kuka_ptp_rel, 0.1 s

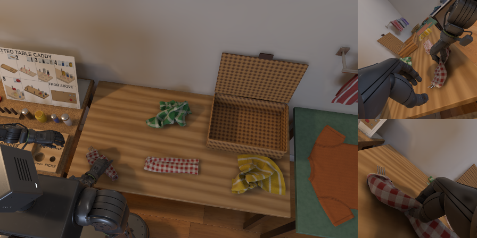R joints -14 5 -51 96 -66 -66 84, 344 -11 31, 36 -8 -93, 90 -24 37, 0, tips 12 29 104, 17 40 105, 4 39 105, -10 38 102, -23 75 92. L joints 97 63 -147 116 14 12 42, 365 182 152, 7 -25 -97, -25 93 -26, 27, tips 13 -20 104, 17 -59 105, 3 -59 105, -10 -59 102, -23 -61 92. Torso joints 845. Base. Camera -51 -435 1420, 45 6 -89, 15 -99 1

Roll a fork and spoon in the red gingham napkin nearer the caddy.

R: PTP_REL {A1 0.23, A2 -0.79, A3 0.86, A4 0.32, A5 2.18, A6 -0.79, A7 -2.18}
L: GRIP(27.0)
